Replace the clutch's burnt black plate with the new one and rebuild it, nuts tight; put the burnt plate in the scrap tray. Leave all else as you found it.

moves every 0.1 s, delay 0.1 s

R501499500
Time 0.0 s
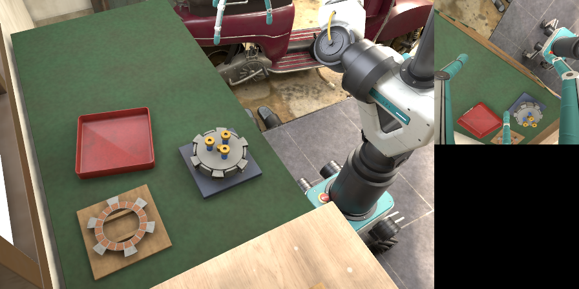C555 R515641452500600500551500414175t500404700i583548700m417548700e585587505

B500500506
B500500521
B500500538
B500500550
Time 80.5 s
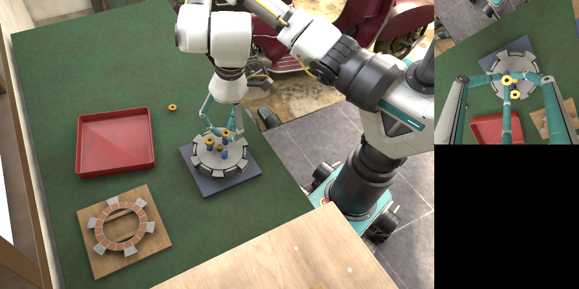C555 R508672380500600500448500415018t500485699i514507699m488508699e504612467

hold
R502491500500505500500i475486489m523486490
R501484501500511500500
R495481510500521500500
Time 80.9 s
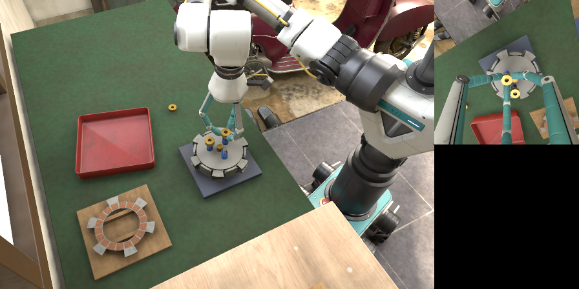C555 R508670380500600500444500417018t500485699i513508699m487508699e505611467

R487484522500531500500
R476490538500543500500
R471495547500548500500
R475499541501541500500
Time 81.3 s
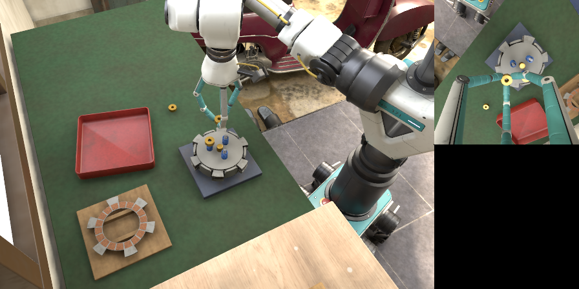C555 R501666390500600500414500450018t500485699i513508699m487508699e507619476

R483501529501529500500
R490501518501519501500
R493501513501515501500
R494501512501514501500
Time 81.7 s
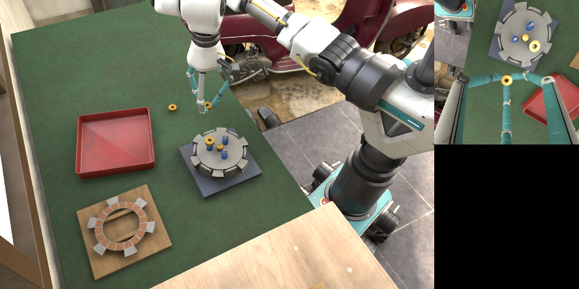C555 R496666399500600500403500477018t500485699i513508699m487508699e509628480

R493501512501514500500
R493501513501513500500
R493501513500513500500
R493502512500513501500e505515507
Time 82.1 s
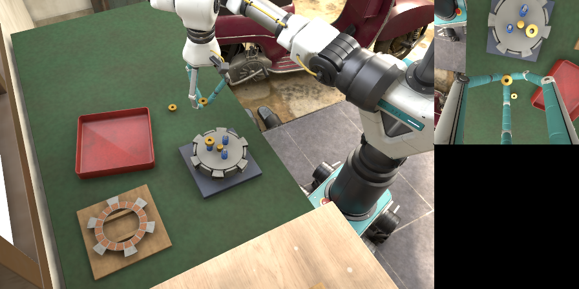C555 R493667404500600500400500493018t500485699i513508699m487508699e509633482

R495503509500513501500e505511506
R497504507501512501500e504508506
R498506505501511500500e504508504
R498506504500511500500e503510504
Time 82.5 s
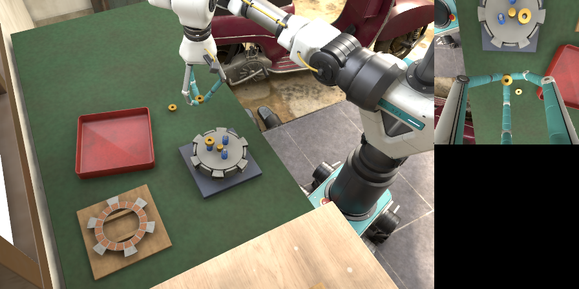C555 R491669407500600501400500508018t500485699i513508699m487508699e511635484

R499506504500511500500
R499505504500511501500
R498506504500511501500
R498506504500511500500
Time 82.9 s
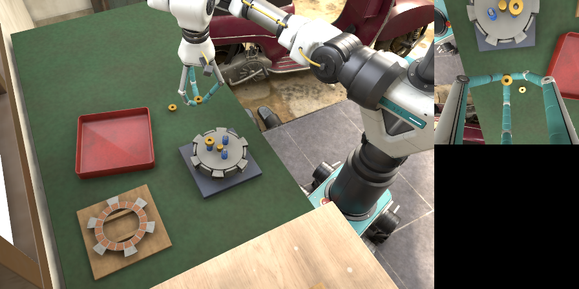C555 R490672408500600501402500521018t500485699i513508699m487508699e511638485

R499505505500511500500e499506499
R499507505500511500500
R497508503500511500500e496510497
R498517504499520501500e502525503
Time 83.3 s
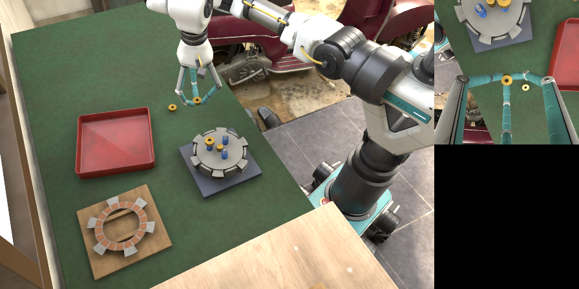C555 R489675410500600501406500533018t500485699i513508699m487508699e512641486

R500534504500535501500
R500546503500543501500
R501544502500538500500
R502534501500526500500
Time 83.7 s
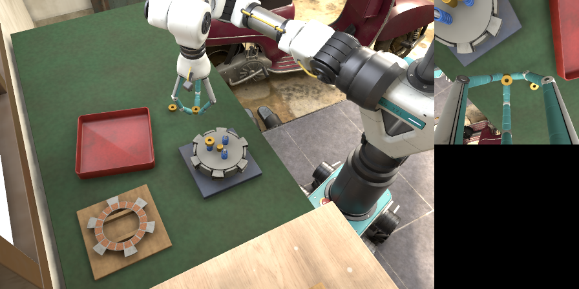C555 R489686411500600501424500566018t500485699i513508699m487508699e513648487

R502525500
R501516500500505501500
R502508500t500517494m524488489
hold
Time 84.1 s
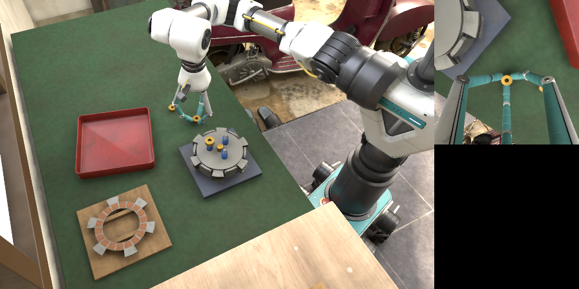C555 R489695411500600501437500577018t500485699i513508699m487508699e516654489

hold
hold
Rt500513496i481489492m518490493
Rt500504499i493496498m506497498
Rt500499500i501500500m499500500
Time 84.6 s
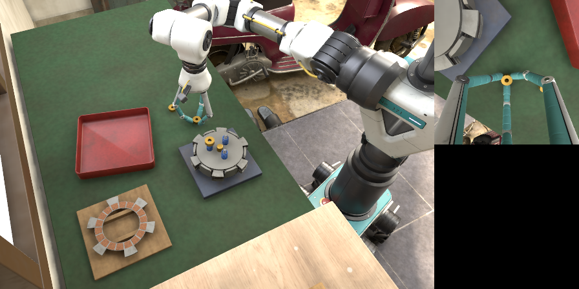C555 R489696411500600501436499577018t500485699i514508699m487508699e516654489

Rt500499500i501501500m499501500
Rt500498500i502501500m499501500
Rt500498500i502501500m499501500
Rt500494500i505503500m496503500
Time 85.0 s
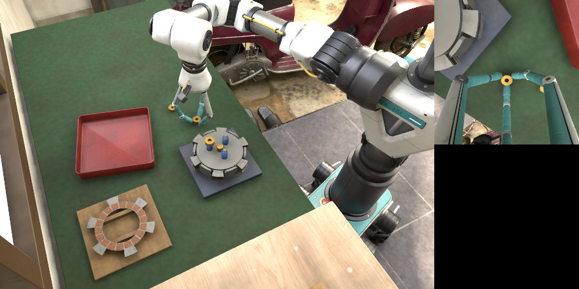C555 R489695411500600501436499577024t500482699i516510700m485509699e516654489

Rm495503500
hold
hold
R501498500t500499500
R501493500
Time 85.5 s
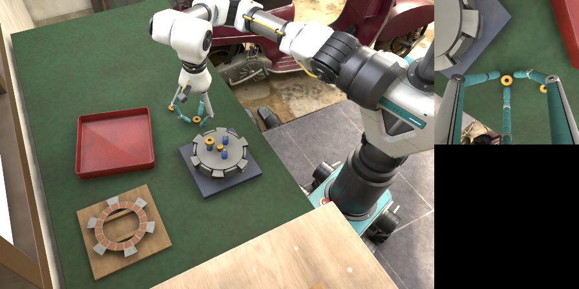C555 R489695411500600501436499577034t500476699i520512700m480512699e516654489

R501486500
R501478499
R501474499
R502475499
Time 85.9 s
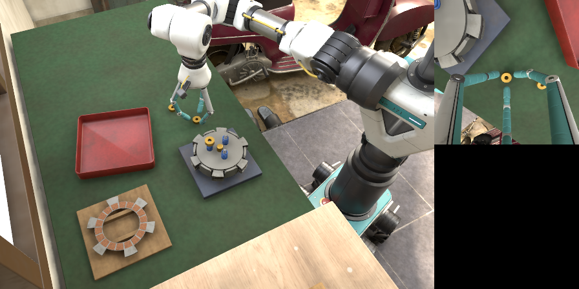C555 R489690411500600500436499577035t500476699i520512700m480512699e515652488

R502478500
R502485500
hold
hold
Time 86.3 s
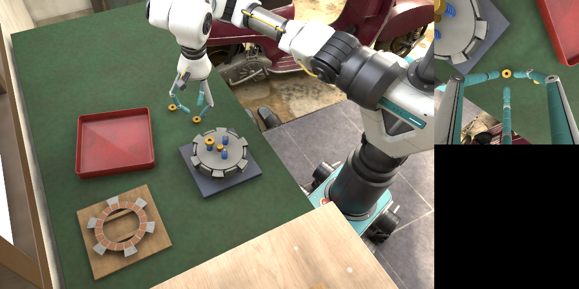C555 R489684411500600500436499577035t500476699i520512700m480512699e514649487

hold
R501499499
R501499496 B500500496
R501499491500498500500 B500500491
R501498486499497500500 B500500487
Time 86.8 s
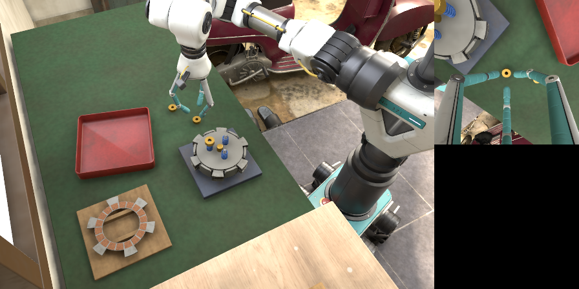C555 R489684411500600501437499578035t500476699i520512700m480512699e514648488

R500498483499497500500 B500500486
R500499484500497500500 B500500487
R500499487 B500500490
R501499492
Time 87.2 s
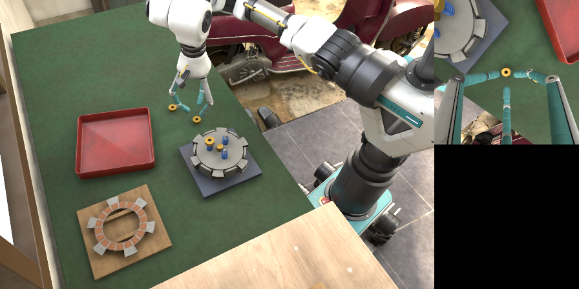C555 R489684412500600501437500578035t500476699i520512700m480512699e515642491

hold
hold
hold
hold
R502488499500514500500
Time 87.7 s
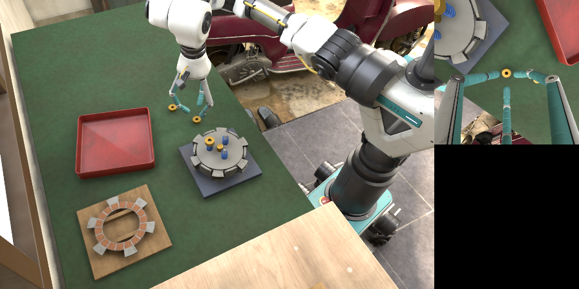C555 R489684411500600500437500578035t500476699i520512700m480512699e515641490

R502477498500529500500
R503467494500545500500
R504463489500555500500
R506465483500562501500
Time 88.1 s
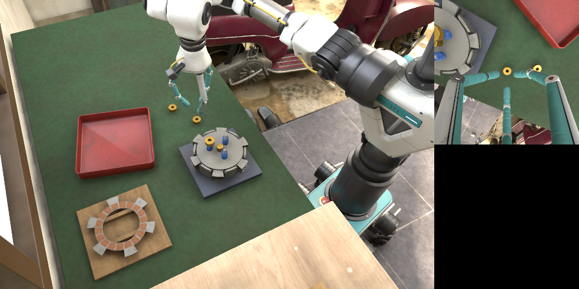C555 R489676409500600500477500597035t500476699i520512700m480512699e513635488

R508469477500565501500
R510477470500565500500
R512483463500565500500e490465477
R514490457500566500500
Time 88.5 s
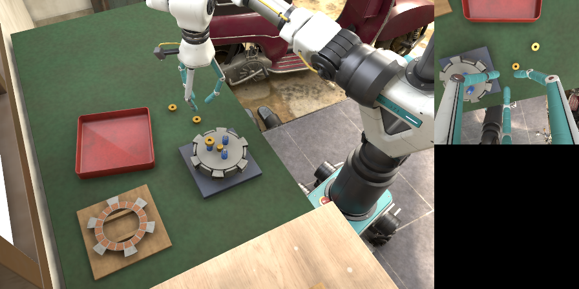C555 R492667400500600500551500586035t500476699i520512700m480512699e510622482

R515494452500566500500
R516497450499565500500
R516499451499564501500e493464465
R514503459499559501500
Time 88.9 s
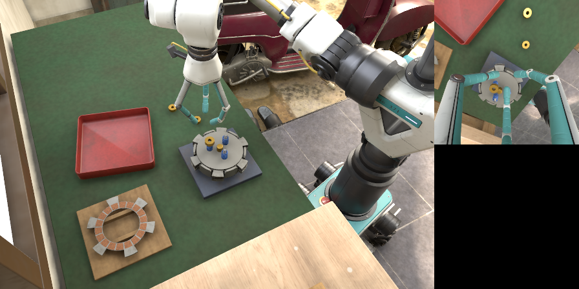C555 R496666383500600501597500526035t500476699i520512700m480512699e507607470

R510507469499551500500
R506507482499534500500
hold
R502500498
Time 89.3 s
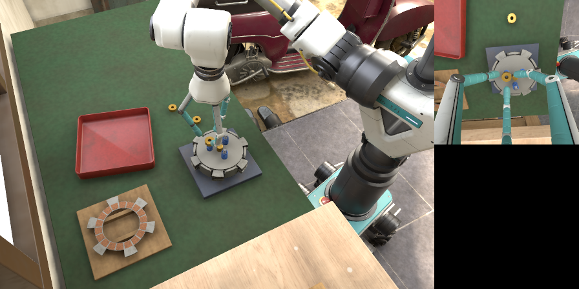C555 R498668375500600500598500480035t500476699i520512700m480512699e506601463

hold
hold
R502505500500500500500
R502512500
R501515500
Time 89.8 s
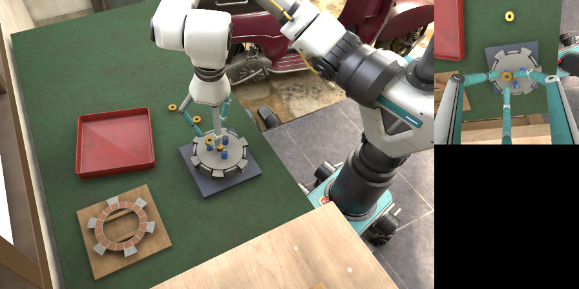C555 R498669375500600500598500479035t500476699i520512700m480512699e506601463

R501514500
hold
hold
hold
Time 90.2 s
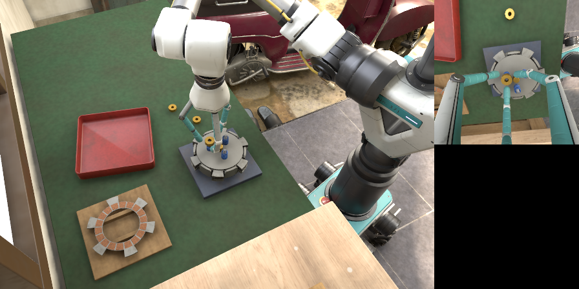C555 R498674375500600500598500479035t500476699i520512700m480512699e506603464

Rt500502500i497498500m502498500
Rt500508500i493495500m507496500
Rt500503500i499499500m501499500
Rt500509498i489493496m511493497
Rt500501500i498499500m502499500
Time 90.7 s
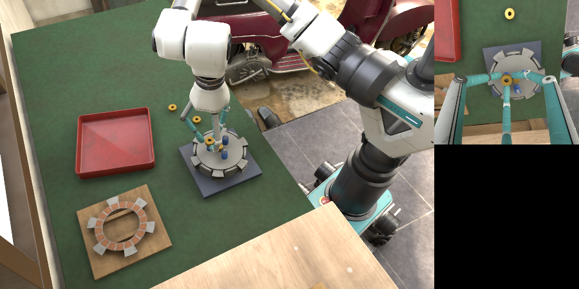C555 R498674375500600500598500479025t500481699i516510700m483510699e506603464

Rt500503501i497498501m503498501
Rt500508497i489494496m511494496
Rt500521492i473484487m527485487
Rt500532485i460477477m540477477
Rt500530486
